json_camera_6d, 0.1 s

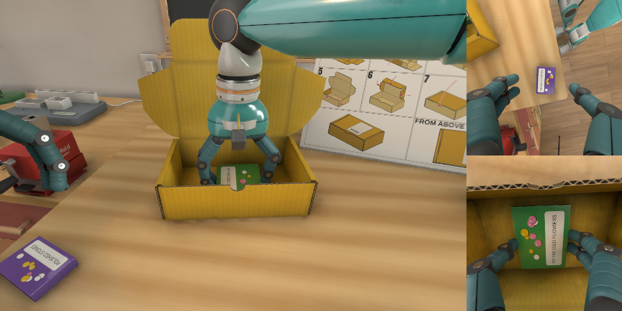R 7 42 398, 0 85 53, -100 3 -4, 75, tips 0 -49 145, 12 43 147, -12 43 146. L -232 50 227, 23 87 43, -43 49 -76, 80, tips 0 49 145, 12 -48 147, -12 -48 147. Base. Head 0 32. Camera 267, 0 -85 -53
{"right": {"position": [0.007, 0.042, 0.398], "rotation": [0.047, 0.531, -0.846, -0.999, 0.028, -0.038], "gripper": 0.075, "thumb": [0.000, -0.049, 0.145], "index": [0.012, 0.043, 0.147], "middle": [-0.012, 0.043, 0.146]}, "left": {"position": [-0.232, 0.050, 0.227], "rotation": [0.872, 0.010, -0.490, -0.432, 0.487, -0.759], "gripper": 0.080, "thumb": [0.000, 0.049, 0.145], "index": [0.012, -0.048, 0.147], "middle": [-0.012, -0.048, 0.147]}, "base": [0.000, 0.000, 0.000], "head": [0.001, 0.559]}

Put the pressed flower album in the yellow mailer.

{"right": {"position": [0.007, 0.043, 0.398], "rotation": [0.047, 0.532, -0.846, -0.999, 0.028, -0.038], "gripper": 0.077, "thumb": [0.000, -0.051, 0.145], "index": [0.012, 0.045, 0.147], "middle": [-0.012, 0.044, 0.146]}, "left": {"position": [-0.232, 0.050, 0.227], "rotation": [0.871, 0.009, -0.491, -0.432, 0.486, -0.759], "gripper": 0.080, "thumb": [0.000, 0.049, 0.146], "index": [0.012, -0.048, 0.147], "middle": [-0.012, -0.048, 0.147]}, "base": [0.000, 0.000, 0.000], "head": [0.001, 0.558]}
